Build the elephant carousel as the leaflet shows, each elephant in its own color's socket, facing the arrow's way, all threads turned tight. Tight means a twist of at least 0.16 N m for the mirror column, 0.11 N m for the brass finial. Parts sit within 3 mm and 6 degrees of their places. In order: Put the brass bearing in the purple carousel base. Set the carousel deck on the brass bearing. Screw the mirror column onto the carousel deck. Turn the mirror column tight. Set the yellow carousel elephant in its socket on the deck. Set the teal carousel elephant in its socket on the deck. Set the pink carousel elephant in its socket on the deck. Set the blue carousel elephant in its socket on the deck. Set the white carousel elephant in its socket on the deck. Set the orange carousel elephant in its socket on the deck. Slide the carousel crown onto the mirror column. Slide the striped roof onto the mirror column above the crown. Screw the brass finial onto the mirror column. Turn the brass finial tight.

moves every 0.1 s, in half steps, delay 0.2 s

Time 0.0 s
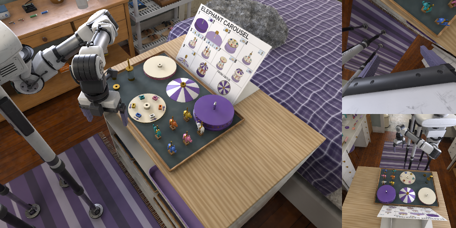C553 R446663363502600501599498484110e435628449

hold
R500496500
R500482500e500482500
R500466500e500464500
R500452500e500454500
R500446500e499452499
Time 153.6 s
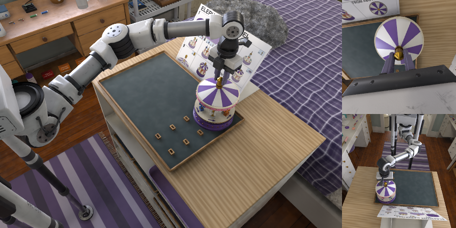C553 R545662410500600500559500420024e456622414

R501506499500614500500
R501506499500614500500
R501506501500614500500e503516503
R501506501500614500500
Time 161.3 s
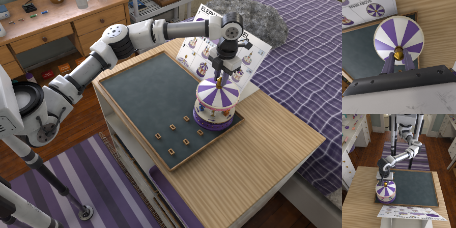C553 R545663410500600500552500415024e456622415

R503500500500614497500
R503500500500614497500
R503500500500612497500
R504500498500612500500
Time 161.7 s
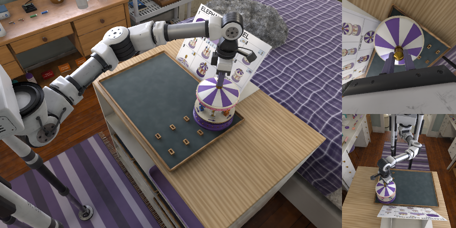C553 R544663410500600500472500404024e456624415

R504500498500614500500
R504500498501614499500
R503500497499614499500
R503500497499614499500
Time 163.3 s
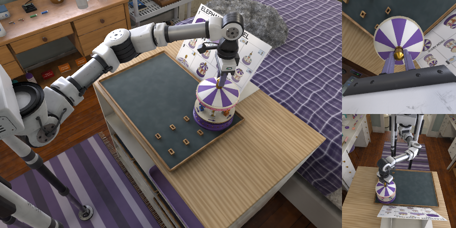C553 R545663410500600500494500600024e457626415

hold
hold
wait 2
R500500500500492500500
R500500500500452500500
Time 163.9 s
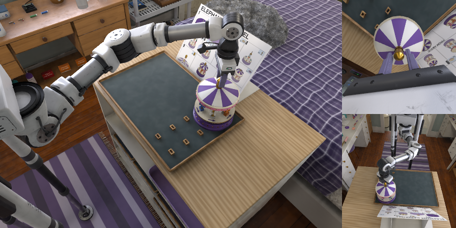C553 R545663410500600500494500600035e457626415

R500500500500412500500
R500500500500392500500e500504500
R500500500499388499500
R500500500499386499500
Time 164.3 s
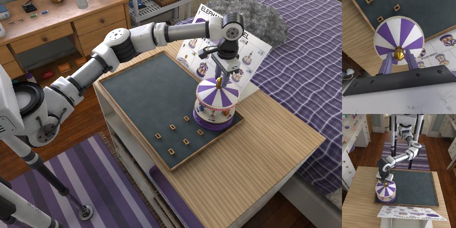C553 R545663410500600500453500588035e457626415

R500500500500386500500
R499500499499388501500
R500500500499388501500
R500498500500386500500
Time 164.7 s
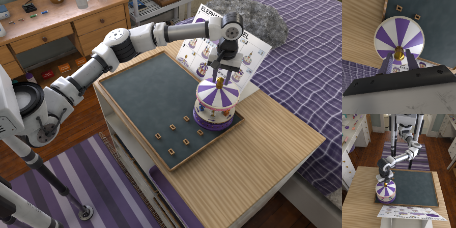C553 R545663410501600500403501524035e456626415

R500498500500386500500
R500500500500388500500
R500502500500388500500
R500500500500388500500
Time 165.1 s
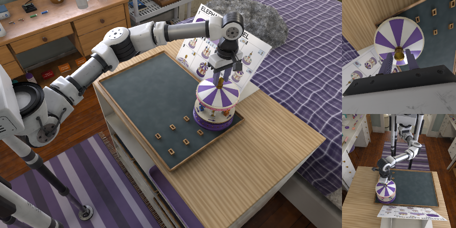C553 R545663410500600500417500444035e456625415

R500500500500386500500e496502502
R500500500500386500500
R500500500500388500500
R500500500500388500500
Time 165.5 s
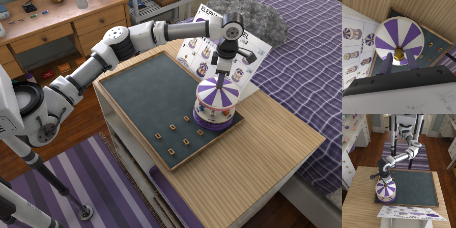C553 R545663410500600500485500401035e456624415

R500500500500386500500
R500500500500386500500
R500500500500388500500
R500498500500388500500
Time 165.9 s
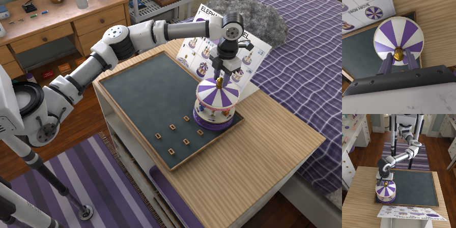C553 R545663410500600500563500423035e456623415

R500498500500386500500
R500500500500386500500
R500502500500388500500
R500500500500388500500
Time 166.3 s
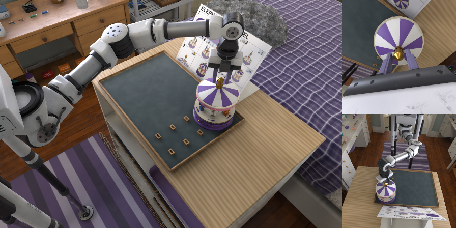C553 R545663410500600500600500495035e456621414

R500498500500386500500e501496499
R500500500500386500500
R500502500500396500500
R500500500500434500500
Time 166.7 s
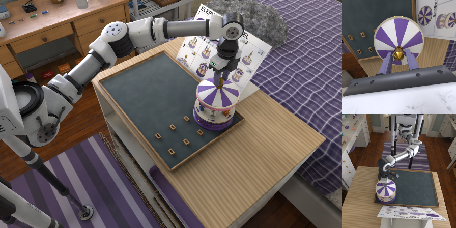C553 R545663410501600500571499570035e455620414

R500498500499474499500
hold
R500500500500500500465
R500502500
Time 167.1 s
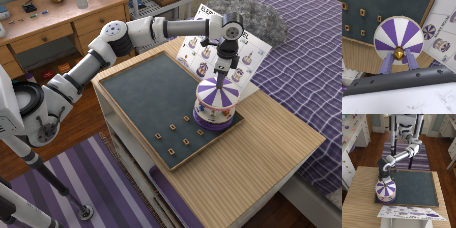C553 R545663410501600500537500593035e455619414

hold
hold
hold
hold
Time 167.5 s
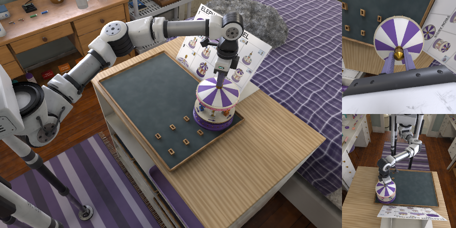C553 R545663410501600500538500593025e455619414

R500500500500508500500
R500500500500548500500
R500500500500588500500
R500500500500608500500
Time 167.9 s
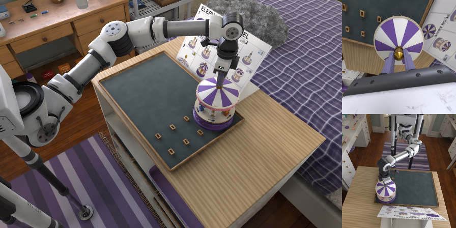C553 R545663410501600500543500590024e455619414

R500500500500612500500
R501500501500614500500
R501500501500614500500
R501500501501612499500
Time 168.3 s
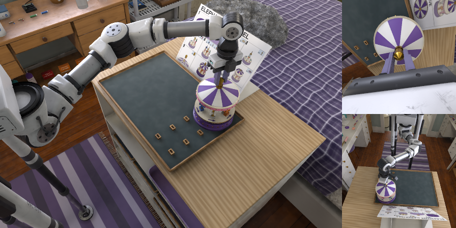C553 R545663410501600500594500533024e455621414

R501500501501612499500
R501500501501614499500
R501500501501614499500
R503500503500612500500
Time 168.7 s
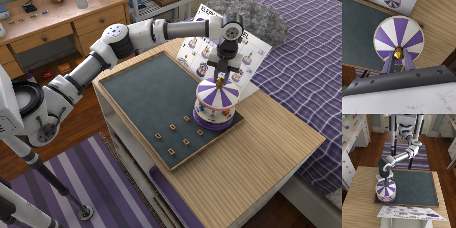C553 R545663410500600500588500452024e456622415

R504500501500612500500
R503500500501614499500
R503500500500614497500
R503500500500612497500
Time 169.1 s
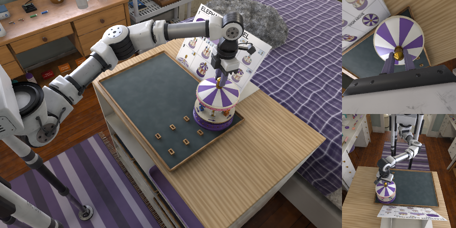C553 R545663410500600500524500403024e456623415

R503500500500612500500e503512500
R503500500500614500500
R504500498500614500500
R504500498499614499500
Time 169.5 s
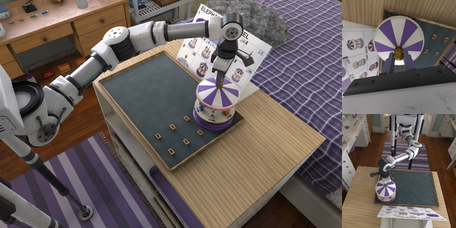C553 R545663410500600500444500417024e456625415

R503500497499614499500
R503500497500612500500
R503500497500612500500
R501500499499614499500
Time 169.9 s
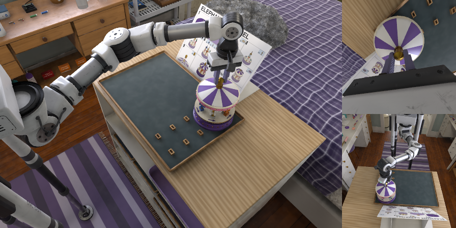C553 R545663410500600500401500486024e456626415

R501500499499614499500
R501500499500614500500
R500500497501614499500
R500500497499614499500
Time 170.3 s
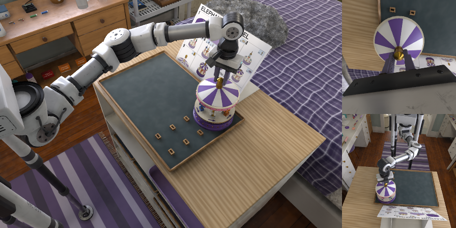C553 R545663410500600500423500563024e457626415

R500500497500606500500
R499500499500566500500
R500500500500524500500
hold
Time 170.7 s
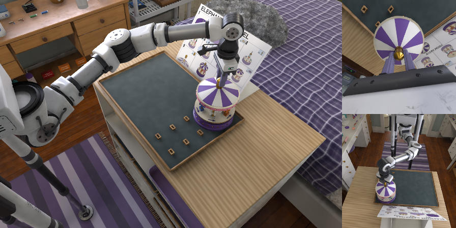C553 R545663410500600500490500599024e457626415

hold
R500500500500500500511
hold
hold
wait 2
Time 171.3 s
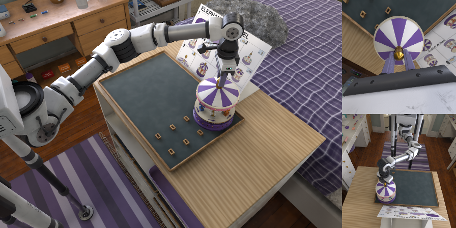C553 R545663410500600500494500600024e457626415

hold
R500500500500492500500
R500500500500458500500
R500500500500422500500
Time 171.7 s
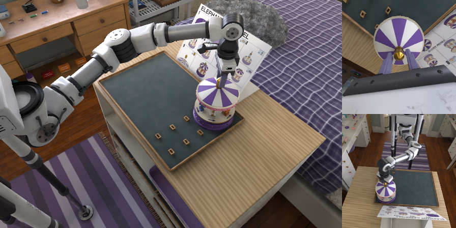C553 R545663410500600500493500600035e457626415

R500500500500404500500e500504500
R500498500499402499500
R500500500499400499500
R500500500500400500500
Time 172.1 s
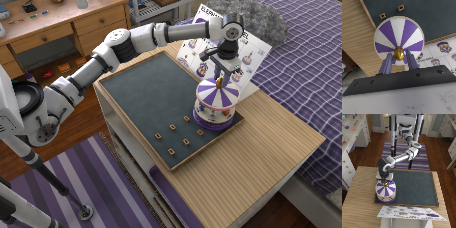C553 R545663410501600500441500581035e457626415

R500500500499400501500
R500500500499400501500
R500500500500400500500
R499500499500400500500
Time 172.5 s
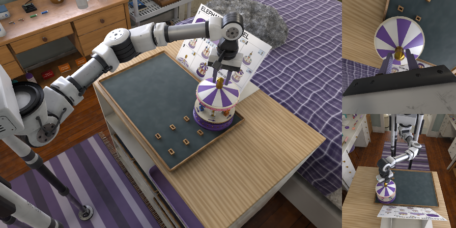C553 R545663410500600500402501520035e457626415

R500498500500400500500
R500498500500400500500
R500500500500400500500
R500500500500400500500
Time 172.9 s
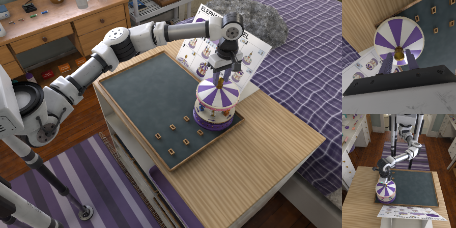C553 R545663410500600500414500449035e456625415

R500500500500400500500e500504500
R500500500500408500500
R500502500500442500500
R500500500500478500500
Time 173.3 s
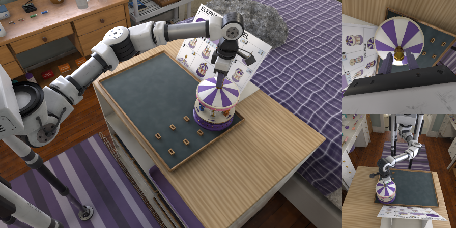C553 R545663410500600500470500405035e456624415

hold
R500500500500500500464
hold
hold
hold
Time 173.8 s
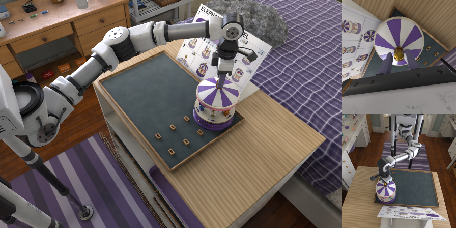C553 R545663410500600500487500401035e456625415

hold
hold
R500500500500508500500
R500500500500540500500
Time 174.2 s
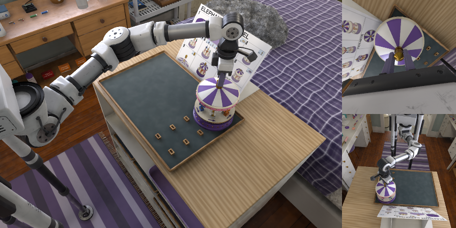C553 R545663410500600500487500401024e456625415

R500500500500574500500
R500500500500590500500
R500500500500594500500
R500500500500594500500
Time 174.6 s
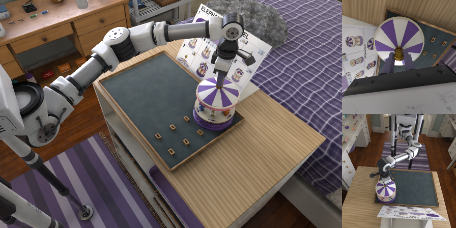C553 R545663410500600500453500412024e456625415

R500500500500594500500
R501500501500596500500
R501500501500596500500
R501500501500594500500
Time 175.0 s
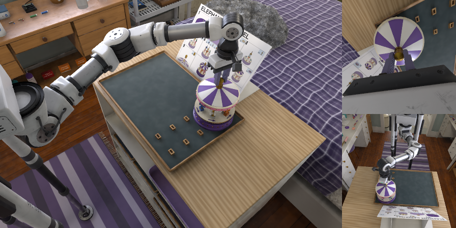C553 R545663410500600500407500463024e457625415

R501500501500594500500
R501500501500596500500
R501500501500592500500
R501500501500578500500
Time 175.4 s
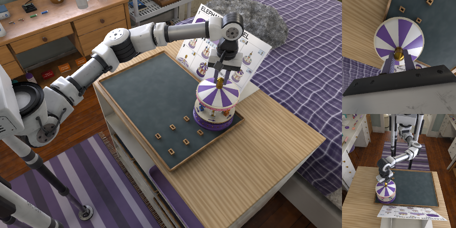C553 R545663410500600500405500531024e457626415

R501500501501564499500
R503500500500548497500
R501500499500534500500
R501500499500524500500
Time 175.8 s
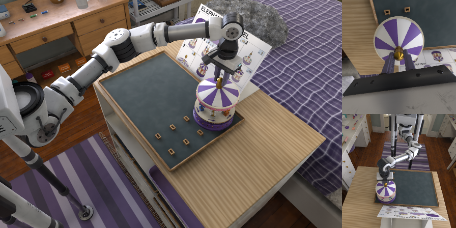C553 R545663410501600500433500575025e457626415

R501500499500518500500
R500500500500512500500
hold
hold
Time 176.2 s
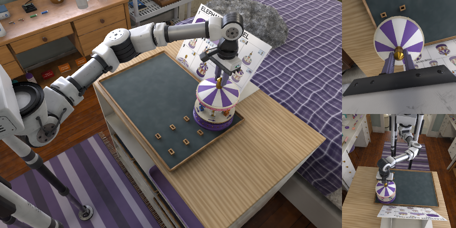C553 R545663410501600500445500583024e457626415

R501500499500502500521
hold
hold
R500500500
hold
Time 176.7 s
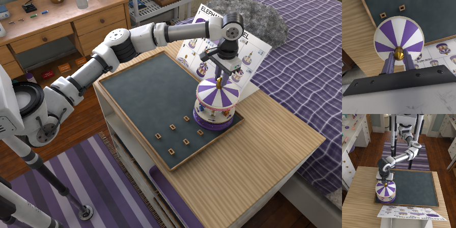C553 R545663410500600500446500584031e457626415

hold
hold
hold
R500484500
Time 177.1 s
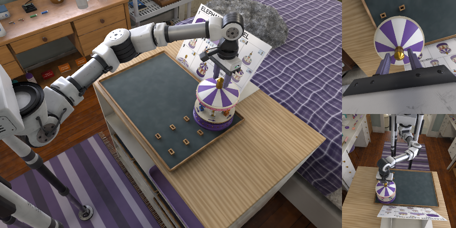C553 R545663410500600500446500584045e457626415

R500464500500500500505
R497434497
R488414495500500500515
R462416485e473440503
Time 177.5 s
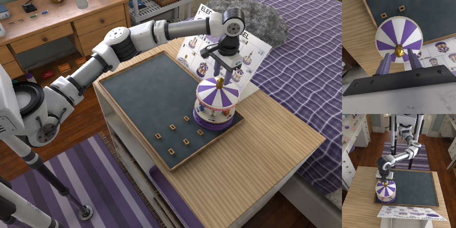C553 R545658410501600500446500584045e457624414

R436436472500500500517e440444524
R416462464e424466539
R413482462499500501509e425484540
R431494469
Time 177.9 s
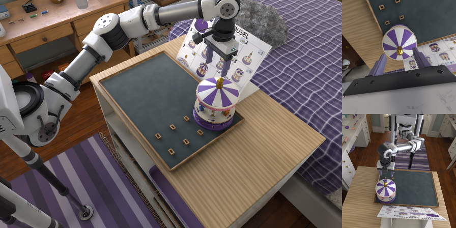C553 R535642405501600501446500584071e451613415

R454496479
R475498488
hold
hold
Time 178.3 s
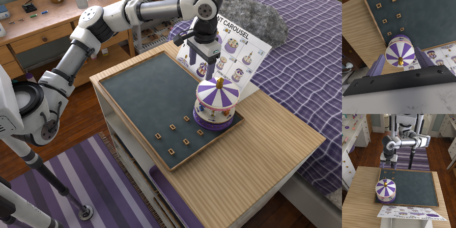C553 R523641400501600500446500584080e439611421

hold
hold
hold
hold
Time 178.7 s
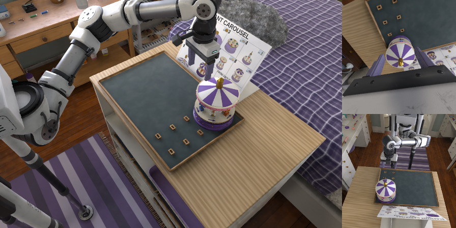C553 R522641399500600500446500584080e439611422

hold
hold
hold
hold
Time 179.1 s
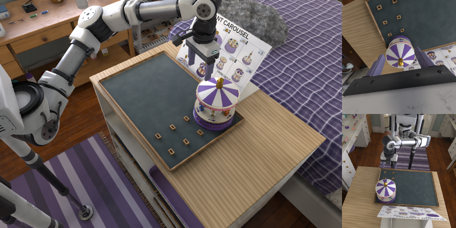C553 R522641399500600500446500584080e439611422

hold
hold
hold
hold
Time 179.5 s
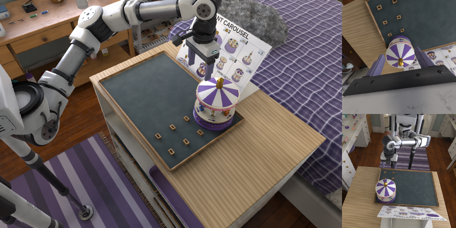C553 R522641399500600500446500584080e439611422

done
